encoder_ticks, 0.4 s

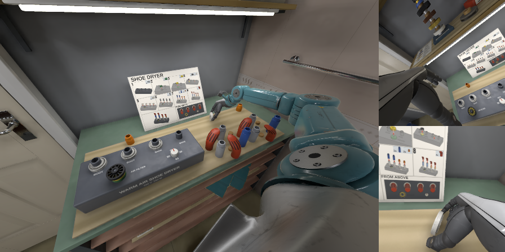R joints 52 81 -54 71 96 -43 38, 519 -581 46, 19 48 -86, 73 -65 -21, 46, tips 15 5 124, 15 88 125, 6 43 74. L joints 155 -13 -76 42 -84 110 -121, 402 -79 548, 0 0 -100, -100 0 0, 96, tips 15 12 123, 21 -106 124, 4 -106 125. Torso joints 278. Base. Camera 143 -57 493, 57 -51 -64, -67 -74 0
2643,2965,1431,2858,3141,1557,2481,46,15,5,124,15,88,125,6,43,74,3810,1897,1179,2524,1096,3297,666,96,15,12,123,21,-106,124,4,-106,125,278,0,0,2048

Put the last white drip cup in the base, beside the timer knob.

2495,2969,1489,2787,3546,1662,2246,46,15,5,124,15,88,125,6,43,74,3810,1897,1178,2525,1096,3297,666,96,15,12,123,21,-106,124,4,-106,125,278,0,0,2048
